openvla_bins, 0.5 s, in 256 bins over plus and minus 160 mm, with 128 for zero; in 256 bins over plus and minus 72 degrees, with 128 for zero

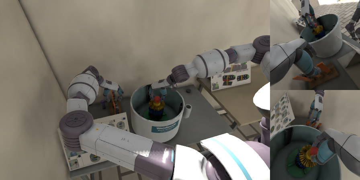R 152 54 1032, 3 74 67, -88 -29 37, 33, tips 22 30 153, 35 83 155, 9 84 155. L -150 62 1071, 3 75 66, -97 19 -17, 58, tips 22 -19 153, 33 -97 155, 9 -97 154. Base. Camera 1021, -3 -74 -67

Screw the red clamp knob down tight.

128 128 127 131 192 188 38 128 128 128 128 128 128 128 128 128 128 128 128 128 128 128 124 128 128 128 128 128 128 128 128 128 128 128 128
